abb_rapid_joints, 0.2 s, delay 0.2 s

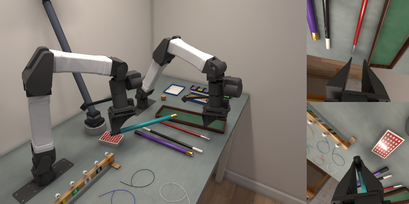R joints 69 10 96 76 104 15, 185 -64 913, 21 -13 -97, -78 58 -25, 18. L joints 9 30 75 66 92 12, 455 233 878, 16 0 -99, -5 100 -1, 32. Camera 654 -505 1391, -47 73 -49, 84 54 0
T_ROB_R: MoveAbsJ [68.6,10.0,96.4,76.0,104.3,15.4], vmax, fine, tool0;
T_ROB_R: g_MoveTo 17.7;
T_ROB_L: MoveAbsJ [9.1,30.1,75.3,65.5,91.6,11.8], vmax, fine, tool0;
T_ROB_L: g_MoveTo 32.2;

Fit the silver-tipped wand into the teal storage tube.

T_ROB_R: MoveAbsJ [69.2,6.8,100.6,74.9,107.4,11.6], vmax, fine, tool0;
T_ROB_R: g_MoveTo 7.7;
T_ROB_L: MoveAbsJ [10.6,31.9,75.8,61.1,91.9,13.2], vmax, fine, tool0;
